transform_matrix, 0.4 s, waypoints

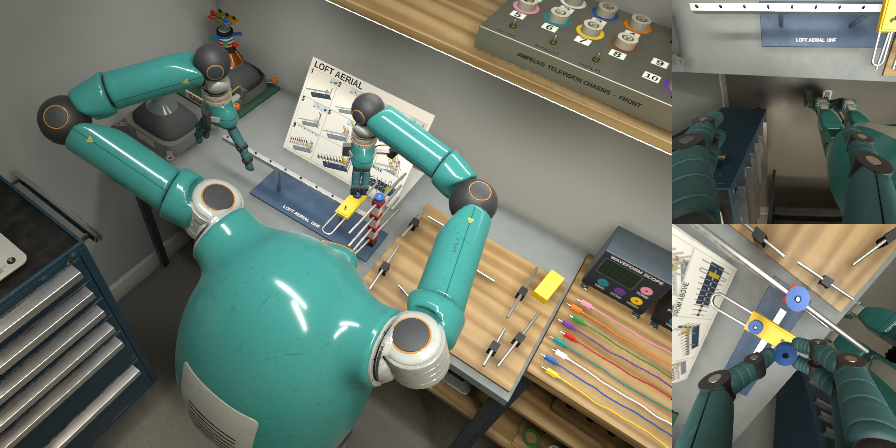R 407 126 232, -1 0 -100, -79 -62 0, 16, tips 0 -17 145, 12 16 146, -12 16 146. L 215 377 334, 0 0 -100, 0 -100 0, 126, tips 0 75 145, 12 -74 147, -12 -74 147. Base. Camera -361 -315 1186, 52 34 -78, 60 -80 6
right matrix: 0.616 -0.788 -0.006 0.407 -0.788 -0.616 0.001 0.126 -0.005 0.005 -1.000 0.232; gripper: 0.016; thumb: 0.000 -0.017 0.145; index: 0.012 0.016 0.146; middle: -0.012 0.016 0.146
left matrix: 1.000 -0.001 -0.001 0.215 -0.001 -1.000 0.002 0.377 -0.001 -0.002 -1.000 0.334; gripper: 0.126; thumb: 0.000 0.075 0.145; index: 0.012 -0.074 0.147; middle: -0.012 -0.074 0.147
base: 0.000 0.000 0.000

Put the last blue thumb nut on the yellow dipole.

right matrix: 0.684 -0.730 -0.009 0.394 -0.730 -0.684 0.006 0.150 -0.011 0.002 -1.000 0.190; gripper: 0.001; thumb: 0.000 -0.009 0.142; index: 0.012 0.011 0.144; middle: -0.012 0.008 0.144
left matrix: 1.000 0.000 -0.001 0.215 0.000 -1.000 0.001 0.377 -0.001 -0.001 -1.000 0.333
